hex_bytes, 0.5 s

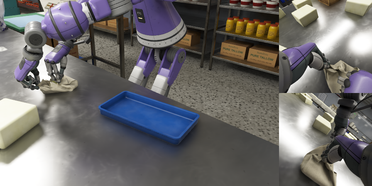R -330 424 945, -8 99 -12, -54 -15 -83, 0, tips 15 38 126, 24 48 125, 8 48 126, -10 43 56. L -393 418 882, 21 89 41, 87 -36 34, 0, tips 16 -40 125, 23 -46 124, 6 -50 127, -10 -43 56. Base. Camera 466, 0 46 89, 100 0 0

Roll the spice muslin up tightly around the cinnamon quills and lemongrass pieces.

7CC81F8AA7997D88C2FFF800800800800800800800800800800800800800800800800800800FFF800800800800800800800800800800800800800800800
